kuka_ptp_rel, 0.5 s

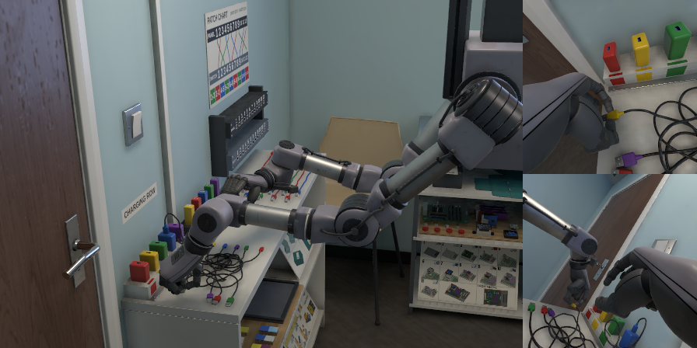R joints 27 -8 79 75 -66 -69, 617 40 155, 29 75 -60, 28 53 80, 7, tips 21 28 125, 22 66 125, 5 34 76, -11 32 67, -26 33 61. L joints 39 -3 56 -7 -65 31, 680 236 27, -6 -24 -97, -90 -40 15, 4, tips 15 -33 108, 22 -58 110, 5 -45 63, -12 -42 56, -28 -39 51. Torso joints 457. Base. Camera 139 1449 785, 26 -91 -34, -96 -26 -3

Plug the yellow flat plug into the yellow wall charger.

R: PTP_REL {A1 0.06, A2 0.10, A3 -0.04, A4 0.06, A5 -0.02, A6 0.01}
R: GRIP(6.8)
L: PTP_REL {A1 -3.36, A2 -3.63, A3 5.21, A4 -3.81, A5 -2.08, A6 1.45}
L: GRIP(0.0)
SET_base({forward 15.6, left 31.5, turn_left 0.00})
